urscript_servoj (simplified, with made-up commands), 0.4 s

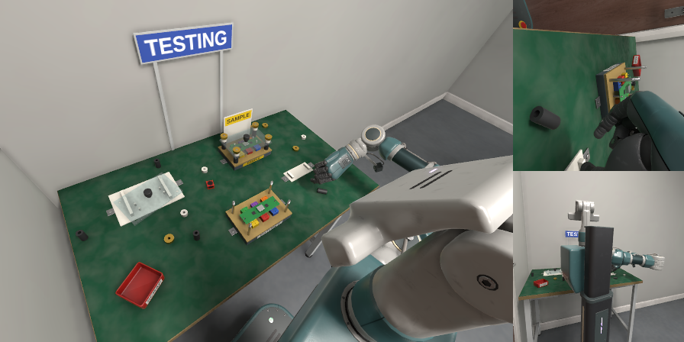R joints 102 120 -104 109 133 -76 -133, 307 -425 842, 60 13 -79, -22 98 0, 18, tips 15 24 124, 15 70 125, 6 43 74, -10 40 66, -21 39 60. Torso joints 558. Base. Camera 146 170 1460, 39 -54 -75, -73 -68 12
servoj([1.7761, 2.0871, -1.8238, 1.8987, 2.3183, -1.3193, -2.3251])
rq_move(207)
set_thumb([0.015, 0.024, 0.124])
set_index([0.015, 0.070, 0.125])
set_middle([0.006, 0.043, 0.074])
set_ring([-0.010, 0.040, 0.066])
set_little([-0.021, 0.039, 0.060])
set_torso([0.558])
set_base([0.000, 0.000, 0.0000])

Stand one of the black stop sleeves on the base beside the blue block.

servoj([1.8001, 2.1115, -1.8790, 1.7797, 2.3722, -1.5813, -2.6872])
set_thumb([0.015, 0.023, 0.124])
set_middle([0.007, 0.044, 0.075])
